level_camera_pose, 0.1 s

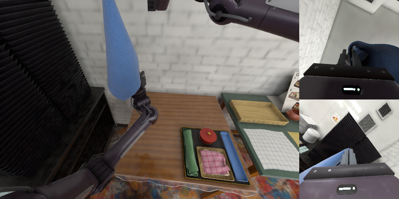R -78 -11 370, -100 0 -7, -4 -82 58, 2. L -83 197 410, -22 -97 10, -41 0 -91, 18. Base. Head 6 44. Camera 1453, 0 70 72, 100 0 0
R480497343400500493496418558002 L479549353478403510459500409018 B500500500 E500500

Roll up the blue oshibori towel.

R480497343400499493497418558003
